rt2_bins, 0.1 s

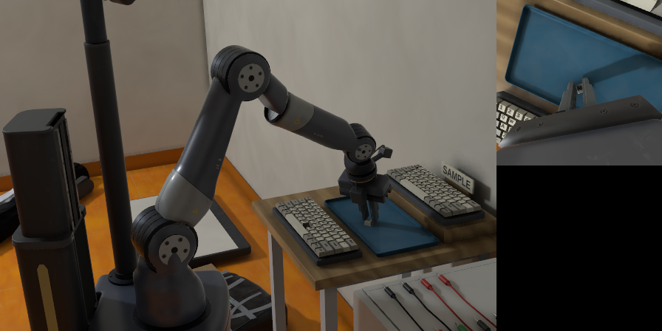R 510 278 25, 17 29 -94, 85 -53 -1, 14. Camera 300 -1347 816, -4 93 -37, 100 2 -6

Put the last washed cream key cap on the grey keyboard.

0 128 128 132 128 128 127 227
